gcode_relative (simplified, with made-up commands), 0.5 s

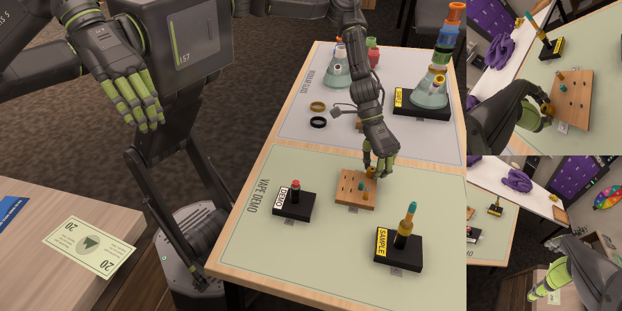R 340 -338 428, 0 0 -100, 100 0 0, 96, tips 15 -12 123, 21 106 124, 4 106 125, -13 107 122, -28 104 102. L 553 205 39, 0 0 -100, -92 40 0, 23, tips 15 -26 125, 24 -65 126, 6 -64 125, -10 -40 66, -21 -39 59. Base. Camera 838 -587 738, -57 53 -63, 72 69 -7

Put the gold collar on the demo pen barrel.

T1 G91 G1 X-0.3 Y0.3 Z0.2
T2 G91 G1 X-21.9 Y-45.9 Z68.3 A0.0 B0.0 C11.3 S5.9
T2 M100 (thumb) 0.9 -13.3 -3.8
T2 M100 (index) -0.8 6.8 -1.7
T2 M100 (middle) 0.0 3.3 -2.2
T2 M100 (ring) 0.0 0.0 -3.2
T2 M100 (little) 0.5 0.2 -2.5
